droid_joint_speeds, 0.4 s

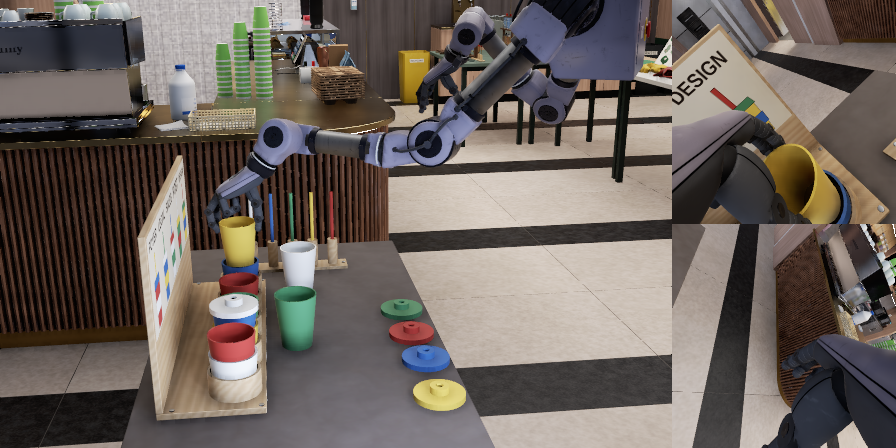R joints 15 32 132 -164 115 -171, 420 -300 335, -12 -29 -95, 99 -8 -10, 96, tips 15 -12 123, 26 105 124, 5 106 125, -16 106 122, -40 102 103. L joints 36 5 58 -8 -59 20, 674 353 165, 0 0 -100, -94 -34 1, 71, tips 15 -4 125, 24 -90 126, 5 -90 125, -12 -43 56, -28 -40 51. Torso joints 594. Base. Camera -201 1726 670, 40 -86 -30, -91 -42 -2

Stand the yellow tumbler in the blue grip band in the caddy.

[0.00, 0.00, 0.00, 0.00, 0.00, 0.00, 0.00, 0.000, 0.000, 0.000, 0.000, 0.000, 0.000, 0.000, 0.000, 0.000, 0.000, 0.000, 0.000, 0.000, 0.000, 0.000, 0.04, -0.01, -0.46, -0.06, 0.42, 0.09, 0.42, -0.003, 0.019, 0.000, 0.000, -0.008, 0.000, 0.000, -0.011, 0.001, 0.000, 0.000, 0.000, 0.000, 0.000, 0.000, 0.000, 0.000, 0.000, 0.000]
